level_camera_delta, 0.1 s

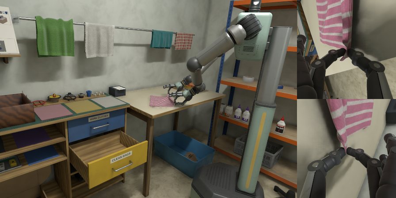R 229 485 1829, -76 65 3, -64 -76 4, 0, tips 0 -10 144, 23 78 145, 0 6 145, -23 78 145. L 256 489 1557, -74 64 18, 66 76 0, 0, tips 0 10 145, 23 -82 143, 0 -8 146, -23 -82 143. Base. Camera 1286, 2 29 96, 100 -6 0

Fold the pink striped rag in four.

R519502501500500498500t500510495i500500499m500485493r500501500 L519502501501501498500t500494498i500500500m500507497r500500500 B500500500
